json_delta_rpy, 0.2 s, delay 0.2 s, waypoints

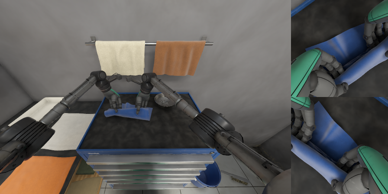R 513 48 146, -64 19 -75, 77 17 -61, 19, tips 16 31 124, 21 65 124, 4 64 125, -13 61 122, -28 63 109. L 519 168 155, -62 -20 -76, -78 18 60, 15, tips 16 -30 124, 21 -62 124, 5 -60 123, -12 -56 120, -27 -61 109. Base. Head 0 36. Camera 101 -1 579, 79 0 -61, 0 -100 0

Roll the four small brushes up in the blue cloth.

{"right": {"position": {"x": -6.8, "y": 0.8, "z": 1.6}, "rotation": {"roll": 0.3, "pitch": -13.2, "yaw": 0.0}, "grip": 0.05, "thumb": {"thumb_x": 0.1, "thumb_y": 6.4, "thumb_z": -1.6}, "index": {"index_x": -0.2, "index_y": -2.5, "index_z": -0.2}, "middle": {"middle_x": 0.0, "middle_y": -0.7, "middle_z": 0.1}, "ring": {"ring_x": 0.0, "ring_y": 0.1, "ring_z": -0.2}, "little": {"little_x": 0.1, "little_y": 0.3, "little_z": 0.0}}, "left": {"position": {"x": -9.9, "y": 1.8, "z": -3.8}, "rotation": {"roll": -0.5, "pitch": -12.6, "yaw": 0.4}, "grip": 0.02, "thumb": {"thumb_x": -0.3, "thumb_y": -9.9, "thumb_z": -2.7}, "index": {"index_x": -0.1, "index_y": 1.5, "index_z": -0.1}, "middle": {"middle_x": -0.1, "middle_y": -1.6, "middle_z": 1.1}, "ring": {"ring_x": -0.3, "ring_y": -2.2, "ring_z": 1.0}, "little": {"little_x": 0.0, "little_y": -1.0, "little_z": 0.0}}, "base": {"forward": 0.1, "left": 0.0, "turn_left": 0.0}, "head": {"pan": -0.1, "tilt": 0.0}}
